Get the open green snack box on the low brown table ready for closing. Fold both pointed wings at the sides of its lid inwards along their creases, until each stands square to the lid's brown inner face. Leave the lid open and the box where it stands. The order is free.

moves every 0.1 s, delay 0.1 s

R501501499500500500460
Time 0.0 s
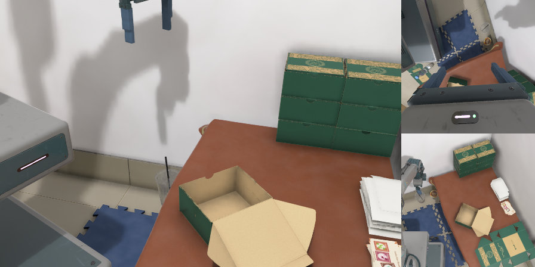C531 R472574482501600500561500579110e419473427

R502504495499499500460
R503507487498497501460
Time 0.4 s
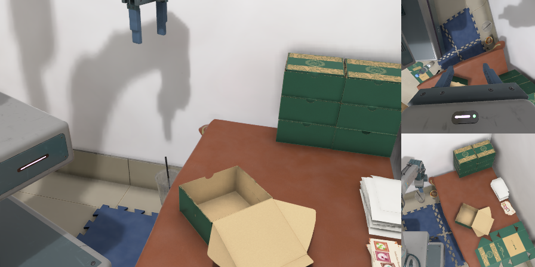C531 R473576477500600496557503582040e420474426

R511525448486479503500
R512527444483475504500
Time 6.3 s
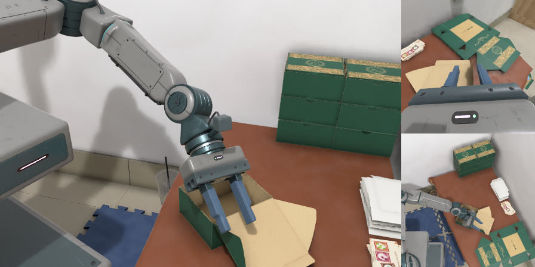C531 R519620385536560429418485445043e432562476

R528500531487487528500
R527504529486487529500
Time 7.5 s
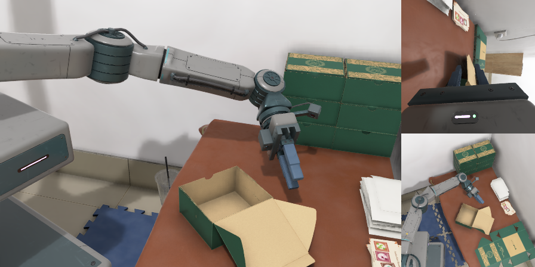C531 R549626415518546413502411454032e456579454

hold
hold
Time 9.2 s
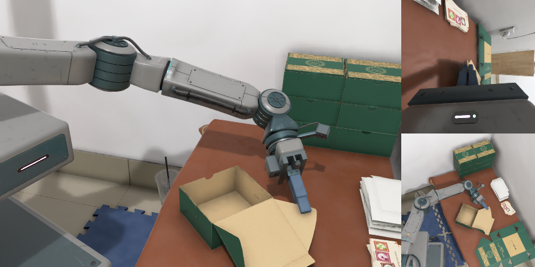C531 R551632401521551417483418445002e455581454

R498494494517515472500
R497494493517516471500
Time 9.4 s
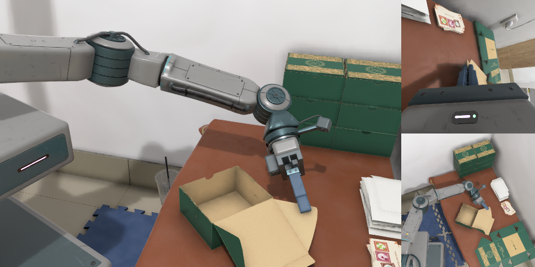C531 R551631399523557421462430439002e453579456

R495494493517516471500
R494495493517516471500
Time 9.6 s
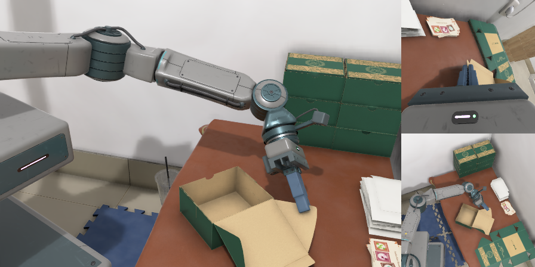C531 R550629398527561425443448437002e451577459

R493496493517516472500
R493498493517515473500
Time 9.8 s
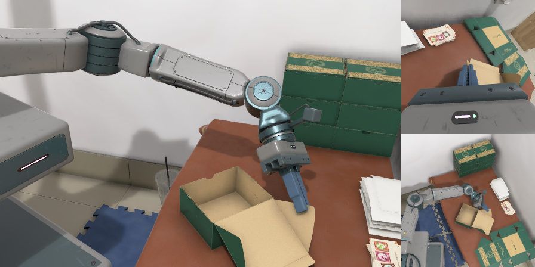C531 R548628397531564430427468439002e448575462

R494499494515513476500
R494500495512511480500
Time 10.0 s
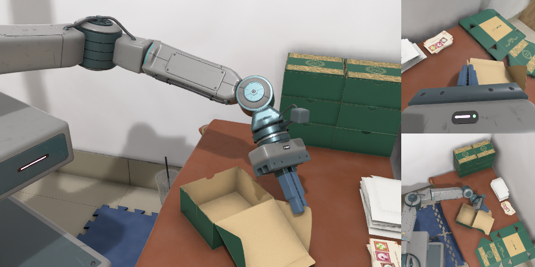C531 R546627395536566434418489444002e446573464

R496501496508508486500
R498501498504505492500
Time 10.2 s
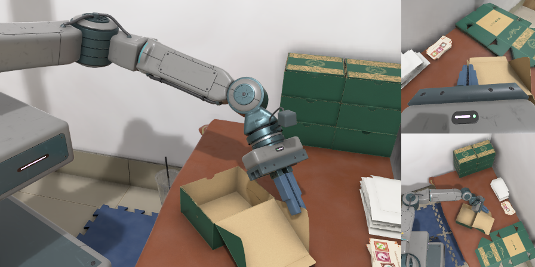C531 R545627394539566436414502449002e445573466

R500501499502502497500
R501501500500500499518
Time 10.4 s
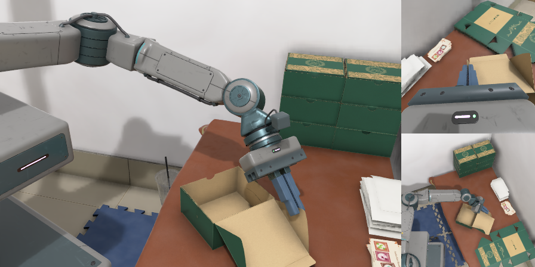C531 R545627394540566436413505451002e444573466

hold
hold
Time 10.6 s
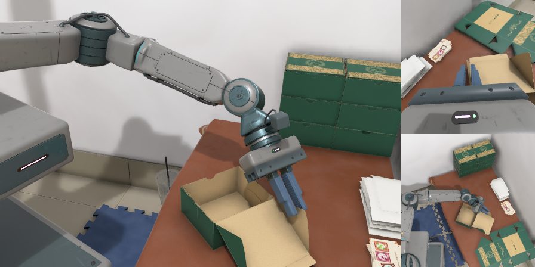C531 R545627394541565436413505450020e444573466

hold
R500500500500500500522
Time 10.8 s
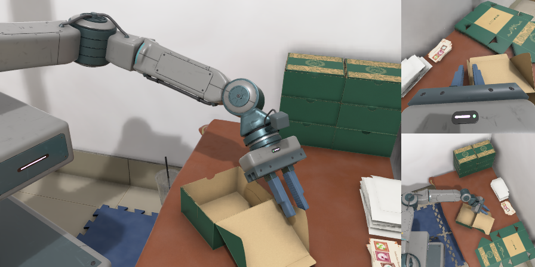C531 R545627394541565436413505450020e444573466

R499495502
R497487506501500500538
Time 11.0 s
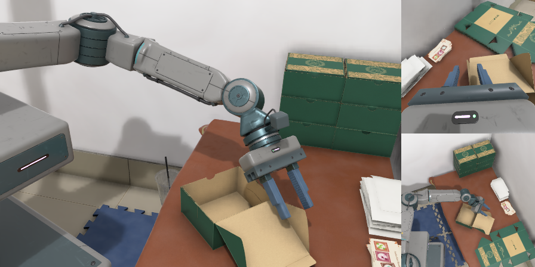C531 R545626395541565436413505450042e444573467

R495476510
R493468512
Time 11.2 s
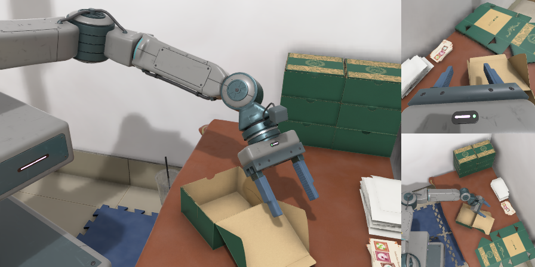C531 R544621396541566436413505450080e442569468

R493465513
R494468512
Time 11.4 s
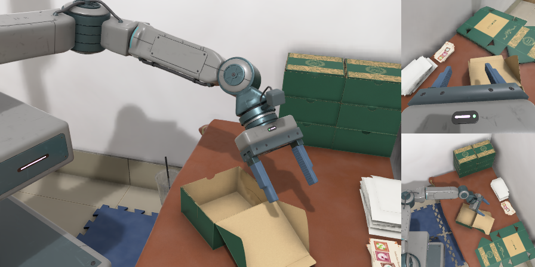C531 R542614399541566437413506450080e440565470

R495476509
R497486506
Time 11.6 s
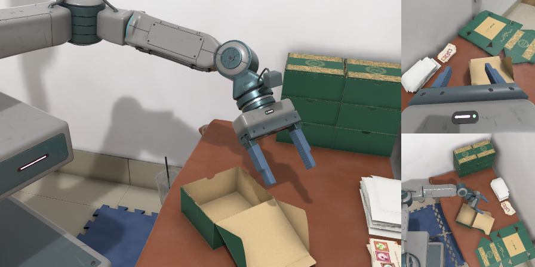C531 R541608401541566437413506450080e438562472

R499494502
hold
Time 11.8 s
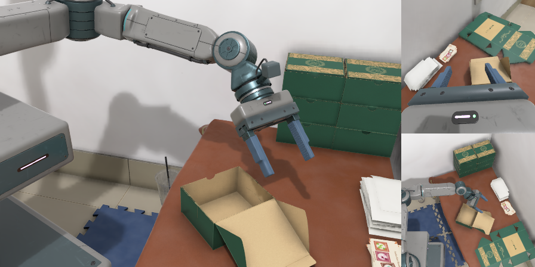C531 R541606402541566436413506450080e438561472

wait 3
R501503500
R502504500
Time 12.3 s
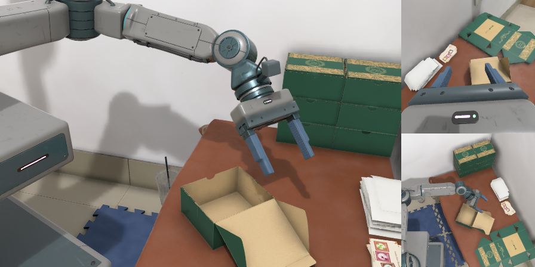C531 R541606402541566436413505450080e438561472

hold
hold
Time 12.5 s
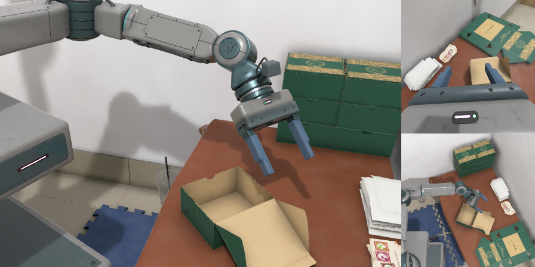C531 R541607402541566436413505450080e438561472

hold
hold
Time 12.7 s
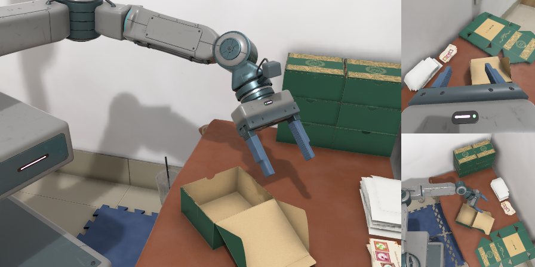C531 R541607402541566436413505450080e438561472

hold
hold
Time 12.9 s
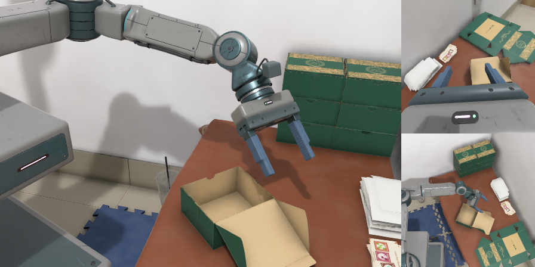C531 R541607402541566436413505450080e438561472

hold
hold
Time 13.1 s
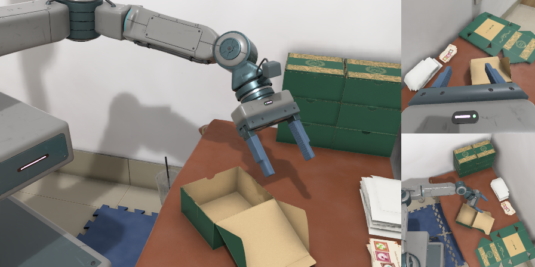C531 R541607402541566436413505450080e438561472

hold
hold
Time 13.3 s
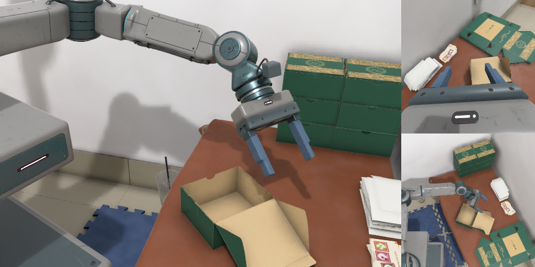C531 R541607402541566436413505450080e438561472

done
